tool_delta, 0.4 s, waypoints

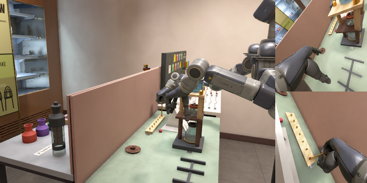R 192 444 1612, 0 100 0, -97 0 -23, 0, tips 17 36 106, 19 55 107, 6 44 72, -10 40 64, -21 39 57. L 176 286 881, 0 100 0, 48 0 -87, 96, tips 15 10 124, 24 -103 125, 6 -103 125, -10 -40 66, -21 -39 60. Base. Camera 559, 0 21 98, 100 -1 0

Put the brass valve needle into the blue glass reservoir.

R500501495t500504498i501496499m500500495r500500495l500501496 L500500495t500500500i500500500m500500500r500500500l500500500 B500500500
